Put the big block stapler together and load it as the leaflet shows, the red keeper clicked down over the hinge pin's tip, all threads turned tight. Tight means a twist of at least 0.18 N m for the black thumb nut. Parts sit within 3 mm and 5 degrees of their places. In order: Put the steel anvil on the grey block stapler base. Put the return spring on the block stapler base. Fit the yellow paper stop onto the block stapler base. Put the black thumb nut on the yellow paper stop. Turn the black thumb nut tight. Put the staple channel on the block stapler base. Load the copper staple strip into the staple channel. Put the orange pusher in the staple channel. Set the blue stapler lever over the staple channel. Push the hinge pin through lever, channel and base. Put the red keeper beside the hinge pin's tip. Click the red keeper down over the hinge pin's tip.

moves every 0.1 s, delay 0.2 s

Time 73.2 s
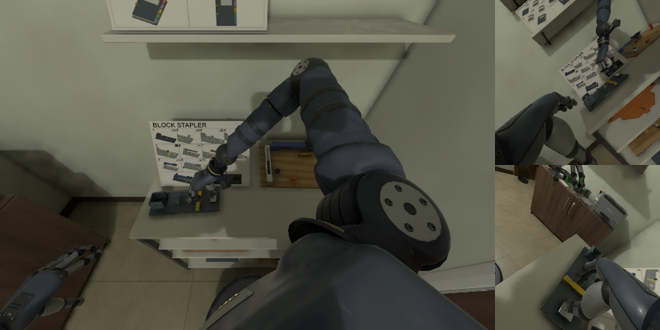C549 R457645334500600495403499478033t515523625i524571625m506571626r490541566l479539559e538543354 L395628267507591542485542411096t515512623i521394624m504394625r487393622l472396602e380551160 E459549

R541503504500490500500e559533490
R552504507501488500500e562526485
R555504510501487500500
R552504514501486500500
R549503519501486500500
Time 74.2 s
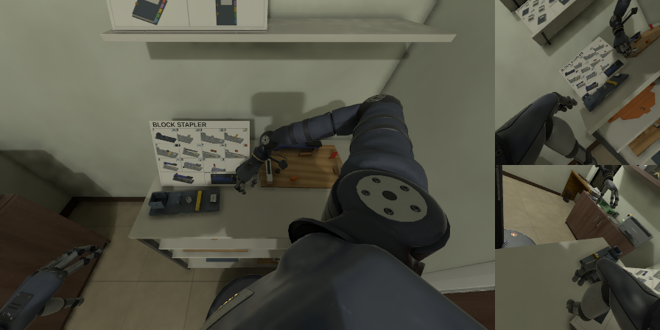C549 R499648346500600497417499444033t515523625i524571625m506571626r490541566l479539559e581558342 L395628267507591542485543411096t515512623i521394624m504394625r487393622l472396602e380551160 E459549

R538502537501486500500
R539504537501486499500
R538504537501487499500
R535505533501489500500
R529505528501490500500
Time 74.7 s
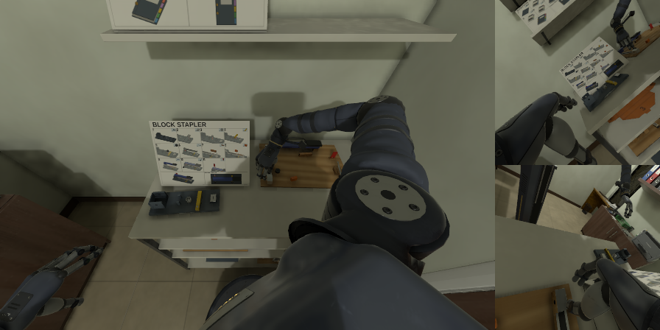C549 R523649368500600499435499424033t515523625i524571625m506571626r490541566l479539559e581559342 L395627267507591542485542411096t515512623i521394624m504394625r487393622l472396602e380551160 E459549

R520507519501493499500e485503508
R510509510501496499500e488503506
R503507504
hold
hold
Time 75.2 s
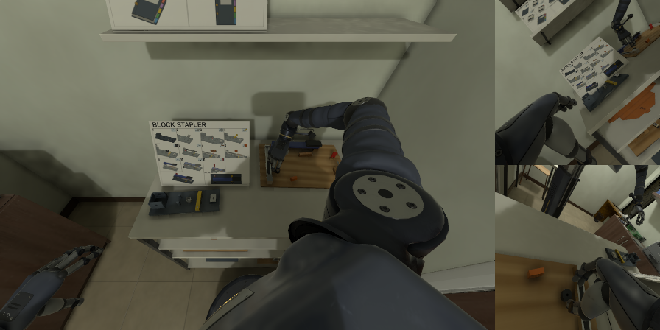C549 R536653380499600500447500415033t515523625i524571625m506571626r490541566l479539559e574562345 L395628266507591542485542411096t515512623i521394624m504394625r487393622l472396602e380551159 E459549

hold
hold
R500505502
R500511503
R499514502
R500513500
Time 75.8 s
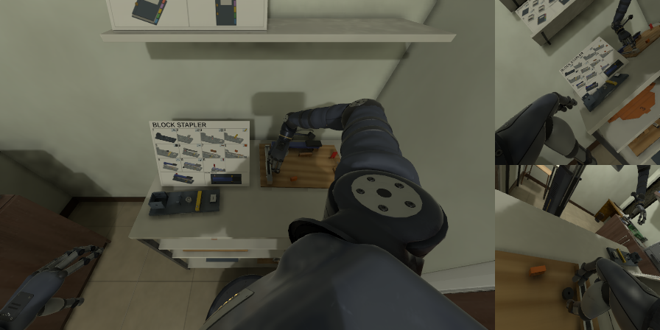C549 R536654381500600500448500415033t515523625i524571625m506571626r490541566l479539559e574563346 L395628267507591542485542411096t515512623i521394624m504394625r487393622l472396602e379551160 E459549

R500510500
R500507500
R500504500
R500503500
Rm500501500
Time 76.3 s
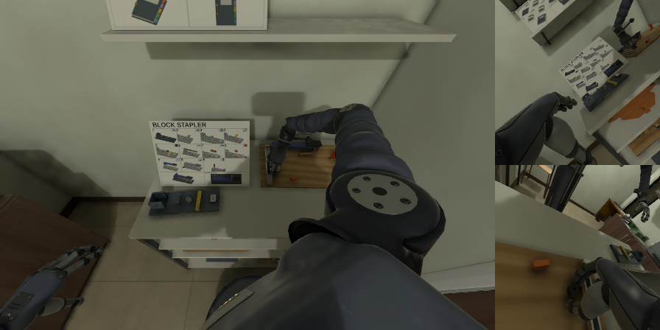C549 R536660381500600500448500415033t515523625i524571625m506571625r490541566l479539559e570566347 L395628267507591542485542411096t515512623i521394624m504394625r487393622l472396602e379551159 E459549

hold
hold
Rt500506500i500495500m500495500
hold
Rt500506500i500495500m500495500
Rt500505500i500495500m500495500
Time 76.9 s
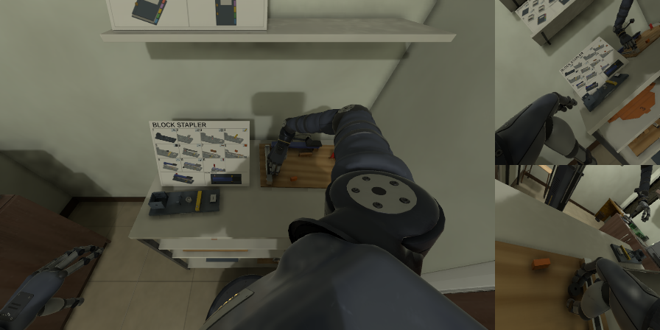C549 R536661381500600500448500415028t515525625i524568625m506568625r490541566l479539559e570567347 L395628267507591542485542411096t515512623i521394624m504394625r487393622l472396602e379551159 E459549

Rt500505500i500495500m500495500
Rt500500499i499500500m500495500
Ri499501500m500495500
Rt501507498i499496499m500498499
Rt501516496i499492498m500496497r500500497l500500498
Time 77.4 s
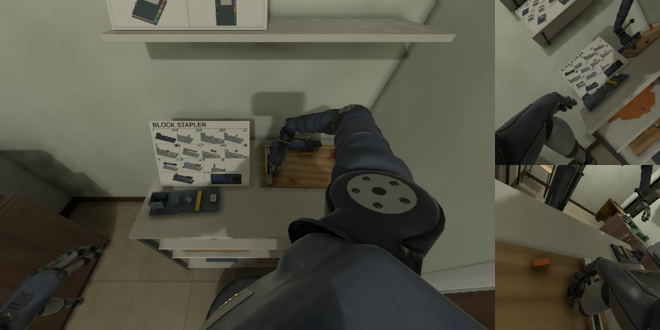C549 R536661381500600500448500415020t515528625i524565626m506561626r490541566l479539559e570567347 L395628267507591542485542411096t515512623i521394624m504394625r487393622l472396602e379551160 E459549

Rt501515497m500497498
Rt501515496i499492498m499495497r500500497l501500497
Rt502515496i499491498m499494498r500500497
Rl501501498
Rt503516495r500500497l500500498
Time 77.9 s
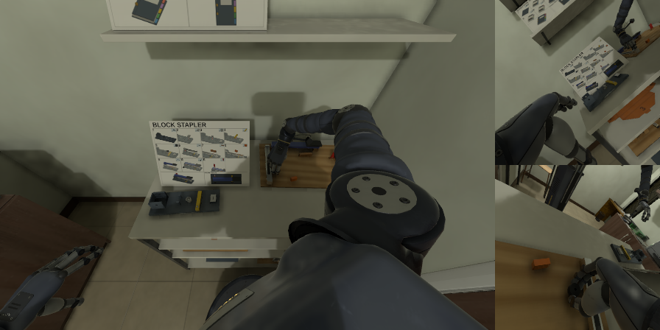C549 R536661381500600500448500415017t514531624i524564626m506561625r490540563l479540557e570567347 L395628267507591542485542411096t515512623i521394624m504394625r487393622l472396602e379551159 E459549

Ri499490497m500493497l500500498
R500497500r500501497l500500498
R500493500499499500500t503517495l500501498
R500485500499498500500i498489497r500501497l500501498
R500475500500496500500l500501498
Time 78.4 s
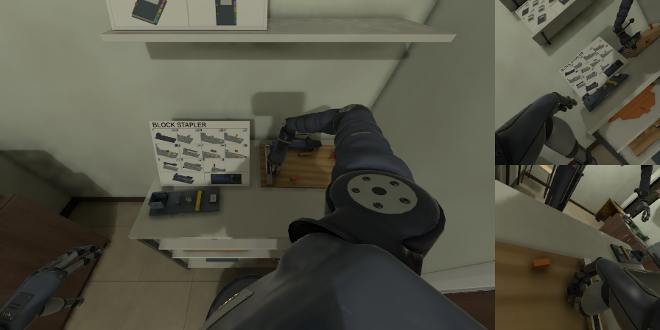C549 R536660381500600500448500415016t514531624i524564626m506561625r490541559l479540553e570567347 L395628267507591542485542411096t515512623i521394624m504394625r487393622l472396602e380551159 E459549

R495467494500493500500t503518495m500493497r500501498
R485463485500489500500t503518494i498489496l500501499e512480497
R475469475500486500500i498488496r499502499e508483498
R466482467500485499500t503520493m499492496e500490501
R461493463499485499500e492496504
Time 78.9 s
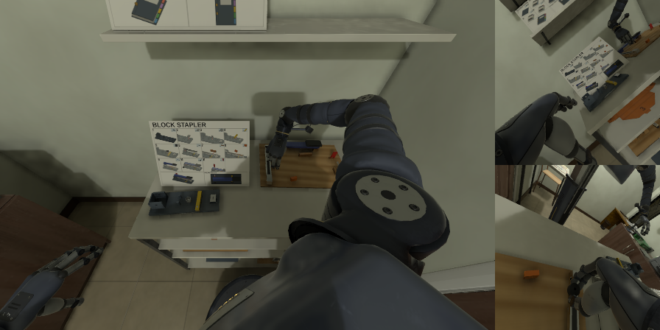C549 R532645377500600500460500408016t515531624i524564626m506561625r490542556l478542551e575560345 L395628267507591542485542411096t515512623i521394624m504394625r487393622l472396602e379551159 E459549

R460499462499485500500e486499507
R460500462500485501500e481500509
R460500461500485500500
R460500462499485500500
R459500463499485500500
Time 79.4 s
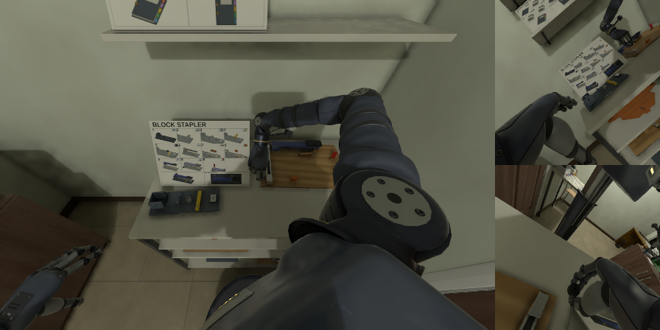C549 R511642357500600500487501401015t515532624i524564626m506560624r490543556l478542551e571557348 L395628267507591542485542411096t515512623i521394624m504394625r487393622l472396602e379551159 E459549

R456500466500485501500e460502511
R453500470500485501500i498487495m500493497e453502510
R451499475500485500500e448505507
R449500481499485500500e442505504
R446500486499486501500
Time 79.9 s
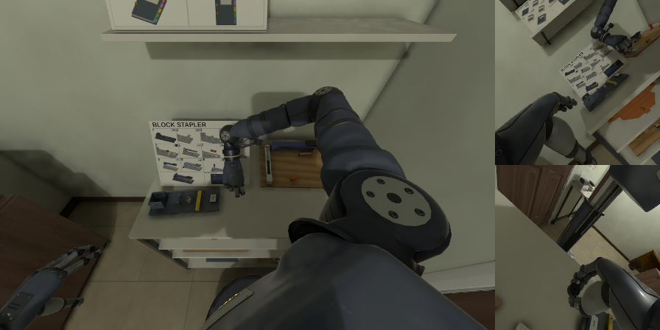C549 R490642341500600500513500401015t515532624i524564626m506560624r490543556l478542551e551558353 L395628267507591542485542411096t515512623i521394624m504394625r487393622l472396602e379551159 E459549

R445500489500486501500
R446501490500485500500
R447503490500485500500e436508482
R454509491501487501500
R467518494501489501500
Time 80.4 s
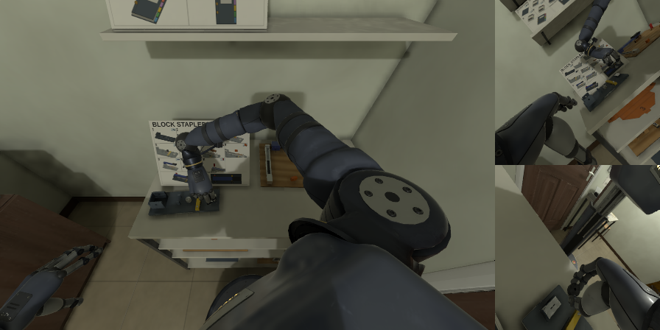C549 R459642332501600499542499409015t514531624i525563625m506560624r490543556l478542551e518562352 L395627267507591542485542411096t515512623i521394624m504394625r487393622l472396602e380551159 E459549

R482521497500492501500
R494517499500495501500
R500510500
R501504501501499500500
hold
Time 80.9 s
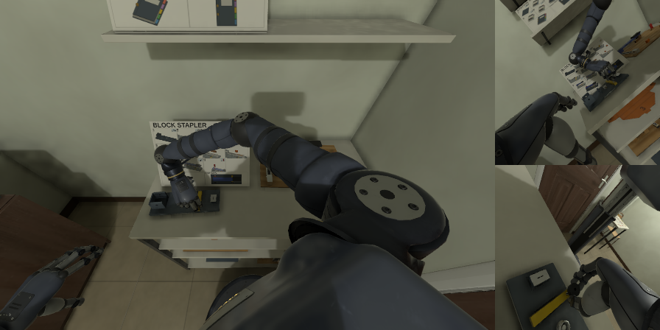C549 R446651330500600499556499417015t514531624i525563625m506560624r490543556l478542551e499570343 L395628267507591542485542411096t515512623i521394624m504394625r487393622l472396602e380551159 E459549

hold
Rt505520494i497487496m500493498
hold
hold
hold
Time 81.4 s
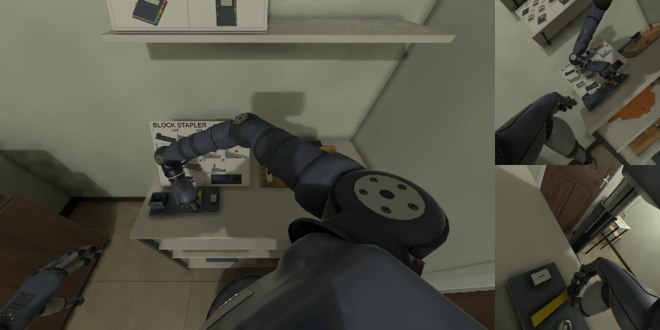C549 R446652330500600500556500417015t514531624i524564625m506560625r490543556l478542551e499570343 L395628267507591542485542411096t515512623i521394624m504394625r487393622l472396602e380551160 E459549

R499502499
R498505499t502520493i498486495m500494497
R499505499
R500504500
R500504501
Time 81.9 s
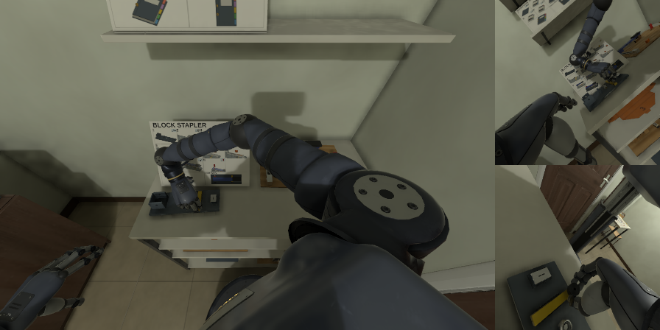C549 R446653330500600500556500417016t516531625i524564626m506560625r490543556l478542551e498571342 L395628267507591542485542411096t515512623i521394624m504394625r487393622l472396602e380551160 E459549

R500504500
R500503500
R500503500
hold
hold
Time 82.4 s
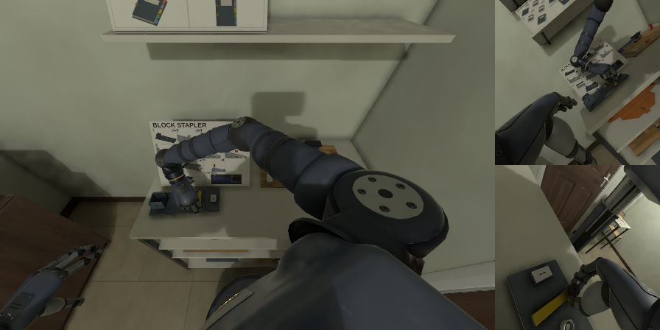C549 R446655330500600500556500417016t515531625i524564625m506560625r490543556l478542551e497572341 L395628267507591542485542411096t515512623i521394624m504394625r487393622l472396602e380551160 E459549

hold
R500501501500520500500t501510497i499493498m500497499e513499508
R500501501500539500500t501500500i500499500m500499500
R501500501500547500500t501500500i499500500m499500500e538498519
R501501501500547500500t500501500i499500500m500499500
R501501501500547500500m500499500
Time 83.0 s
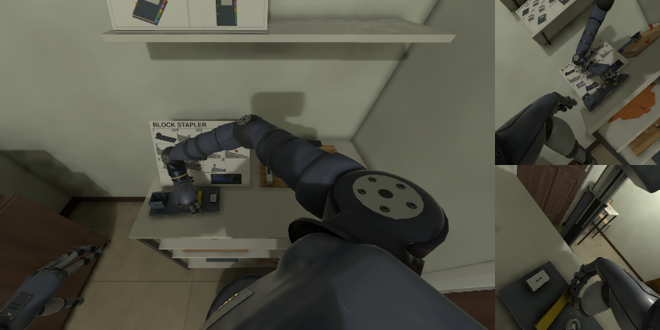C549 R446655330500600500531500405017t514530625i524564625m506561625r490543556l478542551e503572345 L395628267507590542485543411096t515512623i521394624m504394625r487393622l472396602e380551160 E459549

R501500501500548501500t501502500i500499500e544495513
R501500501500548501500
R501500500500546501500m500498499e531484509
R501500500500541501500t502503499
R501500500500535501500e507474505
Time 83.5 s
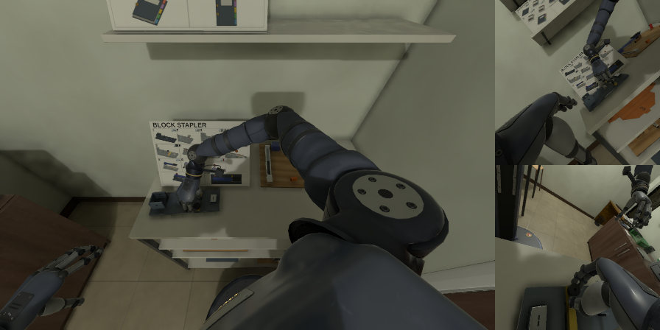C549 R446655331501600501447501415019t514529625i524565626m506562626r490543556l478542551e524570352 L395628267507591542485542411096t515512623i521394624m504394625r487393622l472396602e380551160 E459549

R500500499499530500500t502504499i500498499m500498499
R500499499499518500500t502504499
R501499499500507501500t503505499
Rm500497498
R500500499500500500500
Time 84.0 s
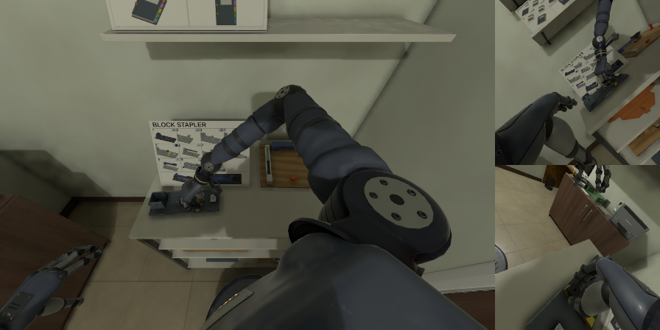C549 R446655331501600500410501457019t514529625i524564625m506561625r490543556l478542551e527557354 L395628267507591542485542411096t515512623i521394624m504394625r487393622l472396602e379551159 E459549

Rt502506499m500498500r500497510l501497508
R500499499t502510497i499497499m500497499r500497508l501497507
Rt501508498r500500502l500500502
R500499499500498500500t501503500i500499500m500499499r500500498l500500497
Rt501499500i500501500m500501499r500502494l500502495
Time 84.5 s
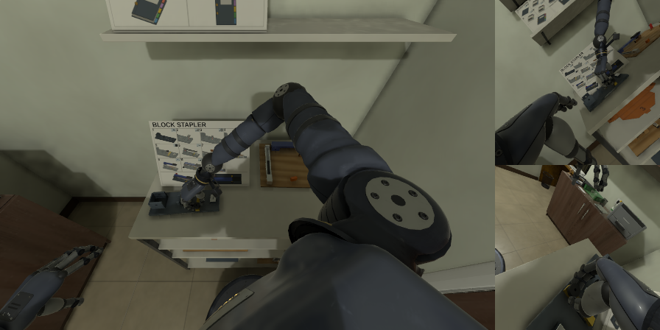C549 R446655331500600500408500460018t514529625i524564625m506561625r490540563l479539557e527556354 L395628266507591542485542411096t515512623i521394624m504394625r487393622l472396602e380551159 E459549

R501499499500498500500t501497500i500503500m500502500
R500500498500495500500t500496500i500504500m500504500r500502497l500502498
R500501499500484500500t500496500i500505500m500504500
R500500500500472500500t500497500i500502500r500500499e505529497
R501500501500466500500m500503500
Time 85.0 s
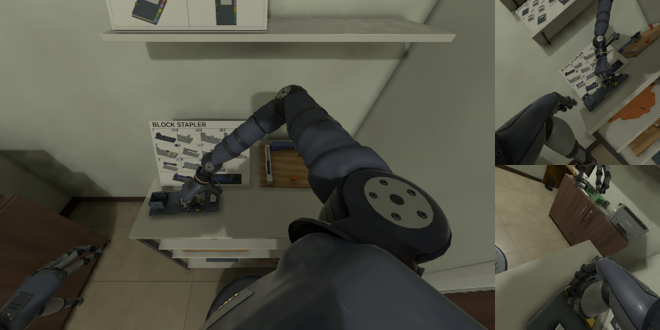C549 R446655330500600500410500455023t514526625i523567625m506563625r490543557l478542552e528558354 L395628267507591542485542411096t515512623i521394624m504394625r487393622l472396602e380551160 E459549

R499500500500458500500t501499500r500499502l500499501
R499500500500451500500t501500500m500502501r500498506l501497503e466515491
R499500499500447500500r500498506l500499503
R499500500500446500500m500501500r500499503l501499505e451505485
R500500499500446500500t501501500r500500502
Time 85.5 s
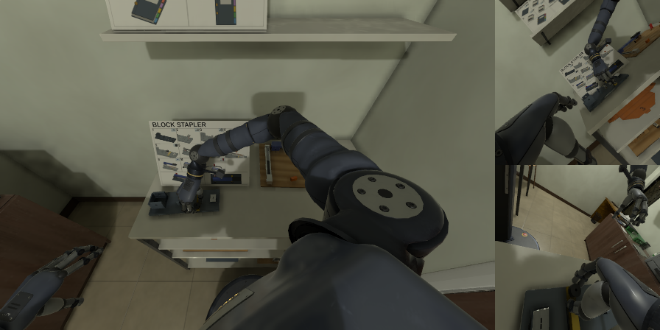C549 R446655330500600500459500409030t514524625i523569625m506568625r490542559l478541553e522571351 L395627267507591542485542411096t515512623i521394624m504394625r487393622l472396602e379551159 E459549

R500499500501446500500r500500502l501499504e452499480
R500500500501446499500l500500502
R500500500501446499500r500500502
R500501500501446499500r500500502l500500501e469493481
R500500501502448500500
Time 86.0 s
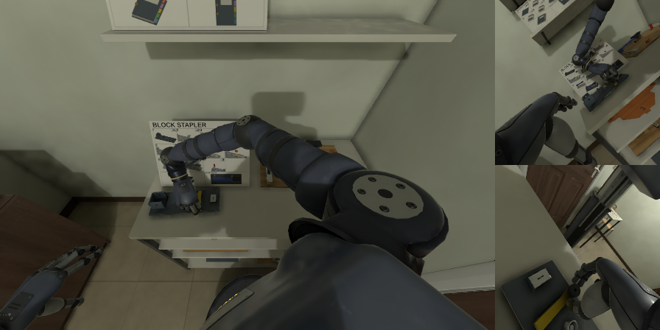C549 R446655330499600499554500416029t515524625i523569625m506569625r490541564l479539559e498573342 L395628266507591542485542411096t515512623i521394624m504394625r487393622l472396602e380551159 E459549

R500499502502466500500
R500500501501487500500
hold
R500500501
hold
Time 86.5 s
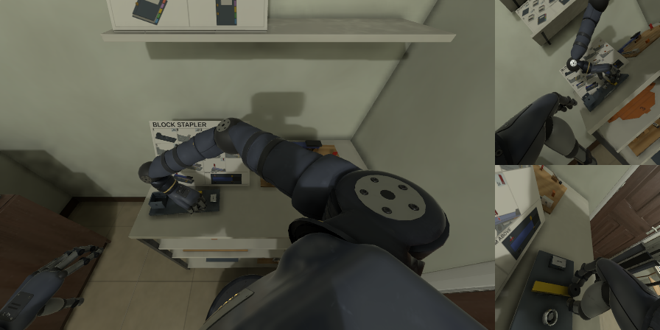C549 R446655330500600499596500471029t515525625i523569625m506569625r490540566l478539560e489570336 L395628267507591542485542411096t515512623i521394624m504394625r487393622l472396602e380551160 E459549

hold
Rt500506499i500496500m500496500
R501500500500501500500
R501500500500502500500t500505500i500496500m500496500
R500500500500503500500t500499500i500501500m500501500
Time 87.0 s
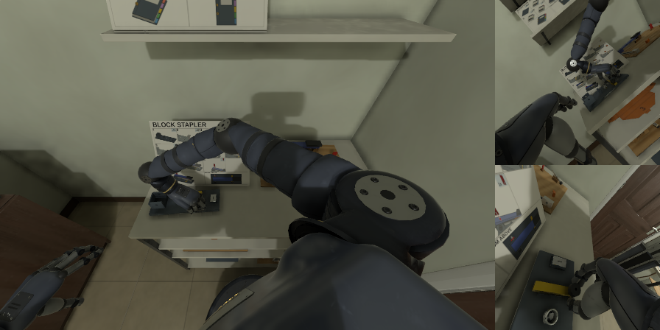C549 R446655330500600500596500470024t515527624i524567625m506567625r490540566l478539560e489570336 L395628267507591542485542411096t515512623i521394624m504394625r487393622l472396602e380551160 E459549

R500500500500503500500t501508498i500497499m500497499r500500499l501500499
R500500500500506500500t502517495i499492498m500493497r500500497l501500497
R500500500500523500500t502523492i498488497m499489496e508502505
R501500501500542500500r500500497l501500497
R501500501500552500500i498488497r500500497l501500497e526505516
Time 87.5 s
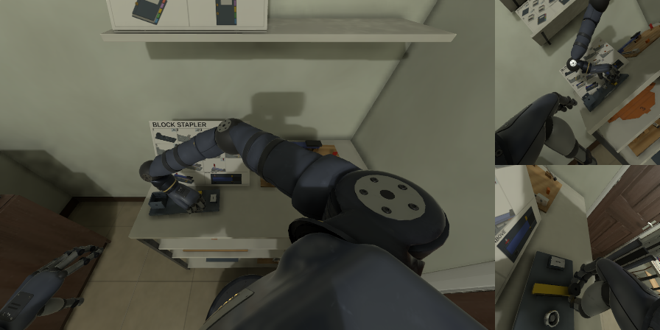C549 R446655330500600500592500461017t515531624i524565625m507563624r490540564l479539558e489570336 L395628267507591542485542411096t515512623i521394624m504394625r487393622l472396602e380551160 E459549

R501500500500553500500t503520493m500492497
R500499500500553500500t503519494i499489497r500500497l500500498e539501520
R500500500500553500500t503518494i499491497m500493498l500500498
R501500500500554501500t503516495m500494498r500501497l500500498e549497520
R501500500500554501500t503514496i499493498m500495499l500501498
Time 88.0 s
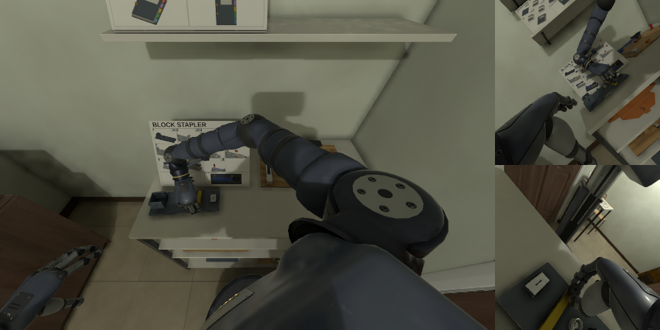C549 R446655330501600500522500402016t514532624i524564625m506562624r490540560l479539554e503572344 L395628266507591542485542411096t515512623i521394624m504394625r487393622l472396602e380551159 E459549

R501500500500553501500t502513496m500496498r500501498e547493513
R500500499500551501500t502512496i499494498e540487510
R500500499500544501500t502511497m500497499r499501499l500501499
R500500499500535501500e513479505
R499500499500530500500t503515496i499493498m500496499r500501499l500501499
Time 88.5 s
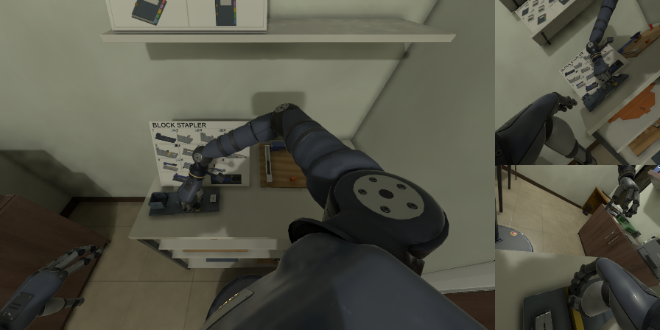C549 R446655331501600500432501427017t515531624i524564625m506562624r490541557l479540552e526569352 L395628267507591542485542411096t515512623i521394624m504394625r487393622l472396602e379551159 E459549

R499500499500524500500t503516495m500495498r500501499
hold
R499499499500503500500t503515495
hold
R499500499500500500500
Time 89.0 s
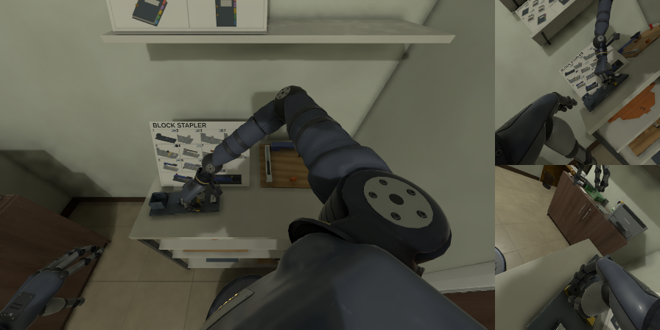C549 R446656331500600500409500459017t515530624i524563625m506562624r490543556l478542551e528558354 L395628267507591542485542411096t515512623i521394624m504394625r487393622l472396602e379551160 E459549

hold
Rt502509498i499497499m500498499
R499499499500498500500t500501500i500499500m500499500
R499499499500497500500t500499500i500501500m500501500
R500500499500497500500t500498500i500503500m500503500
R500500500500492500500t500498500i500504500m500504500
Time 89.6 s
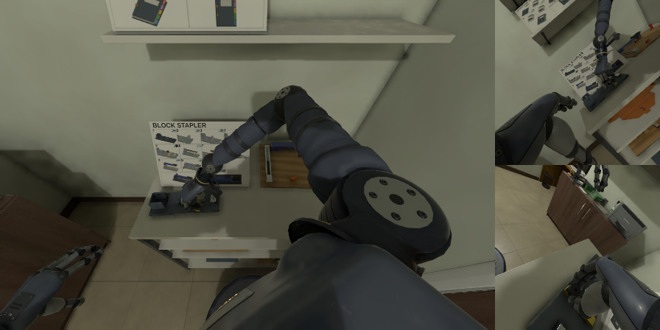C549 R446656330500600500409500459018t514529624i524564625m506562624r490543556l478542551e528558354 L395628267507591542485542411096t515512623i521394624m504394625r487393622l472396602e379551159 E459549

R500501500500480500500i500503500
R500501501500470500500t500499499m500502500e500527496
R500500500500464500500t500499500m500502500r500499502l500499501
R499499499500456500500t501499500i500501500m500502500r500499504l500499504
R499500499500450500500l500499503e462512491
